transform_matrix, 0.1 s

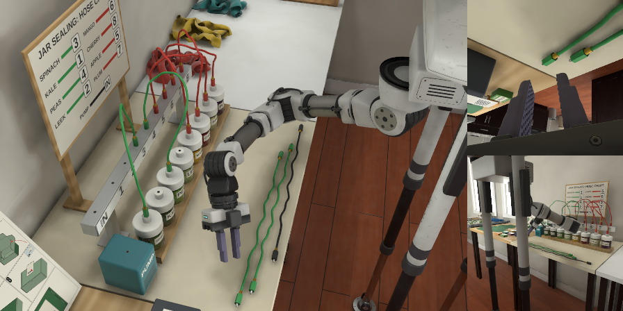R 571 322 891, -26 57 -78, -67 -69 -27, 26. Base. Camera 381 1006 1896, 19 -70 -69, -97 -26 0
matrix: 0.692 -0.673 -0.260 0.571 -0.455 -0.686 0.568 0.322 -0.560 -0.275 -0.781 0.891; gripper: 0.026
base: 0.000 0.000 0.000

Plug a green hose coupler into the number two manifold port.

matrix: 0.502 -0.835 -0.223 0.553 -0.562 -0.512 0.649 0.349 -0.657 -0.201 -0.727 0.882
